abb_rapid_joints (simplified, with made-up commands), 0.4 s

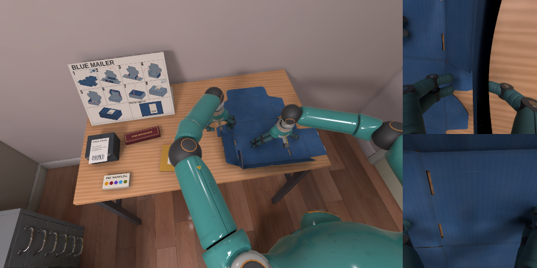R joints 90 38 -72 82 77 -82 -26, 539 -64 -3, 5 1 -100, 1 100 1, 126, tips 0 -102 125, 12 102 129, -12 103 128. L joints 103 44 -94 55 111 -70 -62, 635 170 31, 0 -13 -99, 3 99 -13, 53, tips 0 35 133, 12 -35 134, -12 -34 134. Torso joints 435. Base. Camera 103 294 880, 52 -3 -85, -14 -99 -5
T_ROB_R: MoveAbsJ [89.9,37.7,-72.2,82.1,76.6,-81.8,-25.8], v10, fine, tool0;
T_ROB_R: g_MoveTo 126.1;
T_ROB_R: Set_thumb [0.0,-102.1,125.3];
T_ROB_R: Set_index [11.5,102.1,128.6];
T_ROB_R: Set_middle [-11.5,103.1,128.5];
T_ROB_L: MoveAbsJ [103.1,43.6,-93.8,55.2,110.7,-69.6,-62.3], v10, fine, tool0;
T_ROB_L: g_MoveTo 52.7;
T_ROB_L: Set_thumb [0.0,35.4,132.9];
T_ROB_L: Set_index [11.5,-34.8,133.9];
T_ROB_L: Set_middle [-11.5,-34.2,133.8];
Set_torso [435.2];
Set_base [0.0,0.0,0.0];

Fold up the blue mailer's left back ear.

T_ROB_R: MoveAbsJ [89.0,37.5,-72.7,81.7,76.2,-80.8,-26.4], v30, fine, tool0;
T_ROB_R: Set_thumb [0.0,-91.5,133.4];
T_ROB_R: Set_index [11.5,94.6,134.3];
T_ROB_R: Set_middle [-11.5,110.0,115.7];
T_ROB_L: MoveAbsJ [101.4,40.8,-93.4,52.4,109.8,-68.5,-62.6], v80, fine, tool0;
T_ROB_L: Set_thumb [0.0,35.7,132.2];
T_ROB_L: Set_index [11.5,-35.0,134.0];
T_ROB_L: Set_middle [-11.5,-34.3,133.8];
Set_torso [434.3];
